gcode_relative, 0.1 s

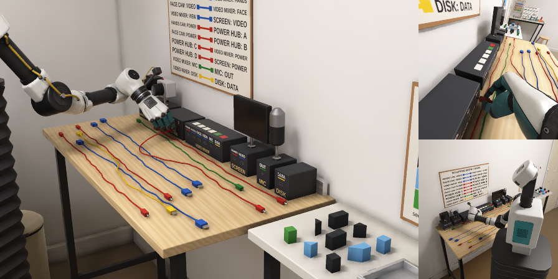R 475 -534 47, 39 -29 -87, -59 -81 0, 1, tips 15 36 124, 16 57 125, 7 45 64, -10 42 57, -22 42 51. Base. Camera -1143 -1429 600, 86 40 -31, 41 -91 -3

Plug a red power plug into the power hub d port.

G91 G1 X0.2 Y0.2 Z-0.4 A0.0 B0.0 C-0.3 S0.0
M100 (thumb) 0.7 5.4 -2.6
M100 (index) 1.1 -5.5 -2.9
